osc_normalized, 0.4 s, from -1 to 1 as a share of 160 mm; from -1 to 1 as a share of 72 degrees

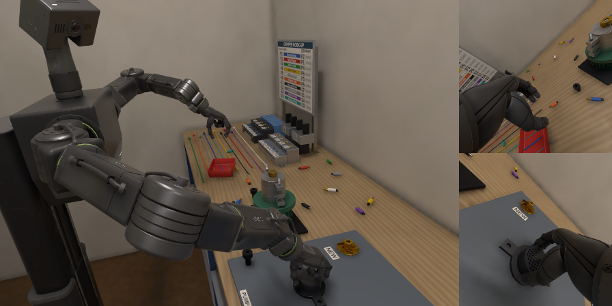R 542 -290 35, 0 0 -100, 100 1 0, 49, tips 12 9 104, 20 70 105, 5 71 105, -8 36 47, -18 35 43. L 451 270 240, 0 0 -100, -100 0 0, 38, tips 12 -14 104, 20 -65 106, 6 -65 106, -9 -34 55, -18 -33 50. Base. Camera 285 -818 604, 17 91 -37, 97 -22 -9

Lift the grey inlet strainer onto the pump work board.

[0.003, 0.001, 0.042, 0.000, 0.000, 0.000, -0.24, -0.002, -0.102, 0.012, 0.001, 0.046, 0.005, -0.001, 0.061, 0.009, 0.000, 0.000, 0.000, 0.000, 0.000, 0.000, 0.000, 0.000, 0.000, 0.000, 0.000, 0.000, 0.05, 0.000, 0.000, 0.000, 0.000, 0.000, 0.000, 0.000, 0.000, 0.000, 0.000, 0.000, 0.000, 0.000, 0.000, 0.000, 0.000, 0.000, 0.000]
